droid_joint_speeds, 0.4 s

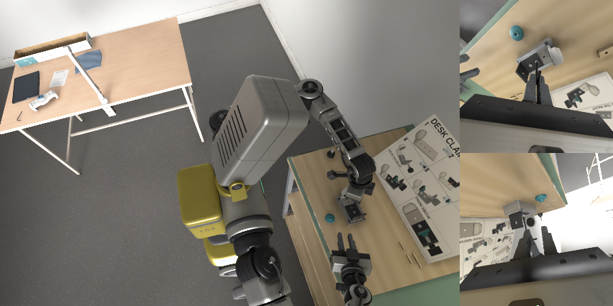R joints 53 81 -86 122 -33 23 89, 359 -160 114, 29 86 -42, -95 32 0, 22. L joints 93 11 -98 92 -94 74 -142, 444 -45 138, 15 -13 -98, 69 73 0, 4. Torso joints 459. Base. Camera 42 -331 1106, 0 52 -86, 97 -20 -11

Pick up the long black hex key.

[0.02, 0.01, 0.00, 0.01, -0.02, 0.00, 0.03, 0.80, 0.10, 0.00, -0.04, 0.00, 0.09, -0.02, -0.01, 1.00, -0.006, 0.000, 0.000, 0.000]
